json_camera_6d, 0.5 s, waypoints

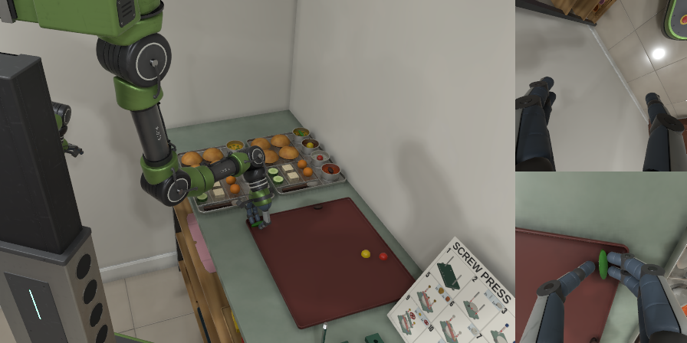R 2 170 1671, -6 77 64, -57 -55 61, 17, tips 0 -18 145, 12 17 147, -12 17 147. L -688 -18 1802, 0 52 85, -36 80 -49, 126, tips 0 75 145, 12 -74 147, -12 -74 147. Base. Camera 2002, 3 -80 -59
{"right": {"position": [0.002, 0.170, 1.671], "rotation": [-0.819, 0.325, -0.473, -0.570, -0.553, 0.608], "gripper": 0.017, "thumb": [0.000, -0.018, 0.145], "index": [0.012, 0.017, 0.147], "middle": [-0.012, 0.017, 0.147]}, "left": {"position": [-0.688, -0.018, 1.802], "rotation": [0.934, 0.302, -0.189, -0.357, 0.797, -0.488], "gripper": 0.126, "thumb": [0.000, 0.075, 0.145], "index": [0.012, -0.074, 0.147], "middle": [-0.012, -0.074, 0.147]}, "base": [0.000, 0.000, 0.000]}

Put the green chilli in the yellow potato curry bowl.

{"right": {"position": [0.001, 0.172, 1.672], "rotation": [-0.818, 0.326, -0.474, -0.571, -0.557, 0.604], "gripper": 0.000, "thumb": [0.000, -0.012, 0.145], "index": [0.012, 0.011, 0.147], "middle": [-0.012, 0.010, 0.147]}, "left": {"position": [-0.688, -0.018, 1.802], "rotation": [0.934, 0.303, -0.189, -0.357, 0.797, -0.488], "gripper": 0.126, "thumb": [0.000, 0.075, 0.145], "index": [0.012, -0.074, 0.147], "middle": [-0.012, -0.074, 0.147]}, "base": [0.000, 0.000, 0.000]}
